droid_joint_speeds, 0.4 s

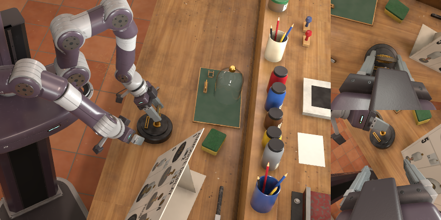R joints -55 30 36 72 56 37 -104, 260 295 173, -24 52 -82, 91 42 0, 94. L joints 79 -1 62 120 -31 -36 5, 183 463 113, 39 42 -82, 78 -62 5, 55. Torso joints 799. Base. Camera 1219 -241 1604, -53 38 -76, 52 85 6

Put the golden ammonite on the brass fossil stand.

[0.00, 0.00, 0.00, 0.00, 0.00, 0.00, 0.00, 0.00, 0.01, 0.05, 0.06, -0.06, 0.03, -0.05, -0.04, 0.52, 0.000, 0.000, 0.000, 0.000]
